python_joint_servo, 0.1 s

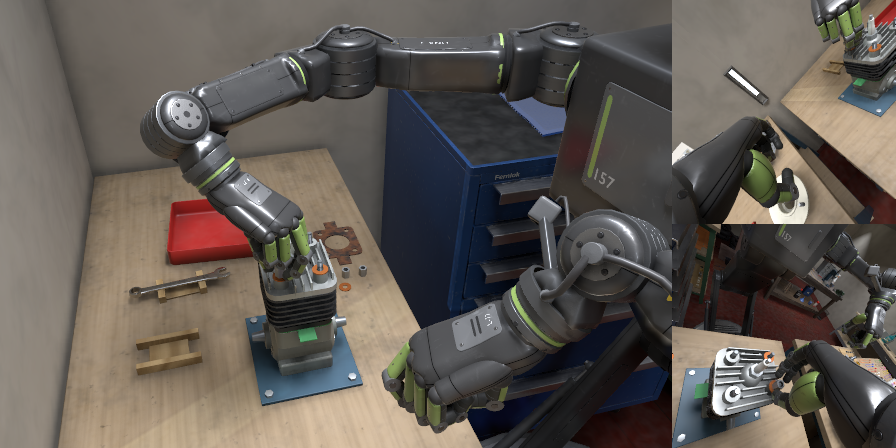R joints 90 29 -89 57 129 -102 -104, 503 -163 205, -5 5 -100, -73 68 7, 16, tips 15 31 125, 23 62 125, 6 63 125, -10 40 66, -21 39 59. L joints 100 54 -93 128 67 -68 57, 435 137 233, 1 0 -100, -92 39 0, 18, tips 17 -23 106, 17 -70 108, 6 -44 74, -10 -40 66, -21 -39 60. Torso joints 432. Base. Camera 666 440 706, -31 -76 -57, -93 38 0
right.servo_j([1.567, 0.507, -1.546, 0.998, 2.248, -1.786, -1.815])
right.gripper.move(0.016)
right.move_thumb(0.015, 0.031, 0.125)
right.move_index(0.023, 0.062, 0.125)
right.move_middle(0.006, 0.063, 0.125)
right.move_ring(-0.010, 0.040, 0.066)
right.move_little(-0.021, 0.039, 0.059)
left.servo_j([1.748, 0.945, -1.627, 2.236, 1.169, -1.189, 0.993])
left.gripper.move(0.018)
left.move_thumb(0.017, -0.023, 0.106)
left.move_index(0.017, -0.070, 0.108)
left.move_middle(0.006, -0.044, 0.074)
left.move_ring(-0.010, -0.040, 0.066)
left.move_little(-0.021, -0.039, 0.060)
torso.move(0.432)
base.move(0.000, 0.000, 0.000)

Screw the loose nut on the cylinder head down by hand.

right.servo_j([1.568, 0.501, -1.549, 0.991, 2.244, -1.791, -1.815])
right.gripper.move(0.017)
left.servo_j([1.747, 0.945, -1.627, 2.235, 1.169, -1.188, 0.992])
left.move_middle(0.007, -0.044, 0.074)
